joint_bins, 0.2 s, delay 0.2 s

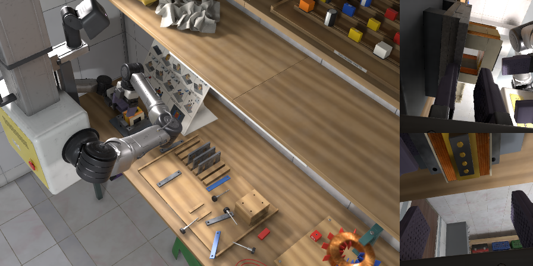R joints 62 -7 -77 76 79 -100 85, 400 161 146, -34 2 -94, -5 -100 0, 94. L joints 19 43 -38 80 138 -73 -15, 442 225 61, -5 -100 -7, -1 -7 100, 22. Torso joints 387. Base. Camera -344 -1048 1544, 47 47 -74, 73 -68 3

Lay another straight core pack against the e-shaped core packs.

128 128 128 128 128 128 128 254 128 127 128 129 127 129 129 59 128 128 128 128
